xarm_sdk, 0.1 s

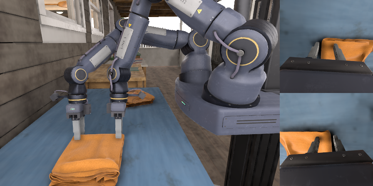R 570 62 34, 0 20 -98, 0 -98 -20, 42. L 421 61 34, 3 20 -98, 0 98 20, 44. Base. Camera 359 650 363, -3 -96 -28, -100 4 -2
right.set_servo_cartesian([570.5, 61.7, 33.8, -168.6, 0.2, -0.2])
right.set_gripper_position(328)
left.set_servo_cartesian([421.2, 61.1, 33.8, 168.5, 1.8, 179.6])
left.set_gripper_position(338)
base.move(0.0, 0.0, 0.0)

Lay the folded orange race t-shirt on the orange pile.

right.set_servo_cartesian([570.5, 62.6, 23.0, -168.5, 0.1, -0.2])
left.set_servo_cartesian([421.1, 62.0, 23.2, 168.6, 1.9, 179.6])
base.move(0.1, 0.0, 0.0)
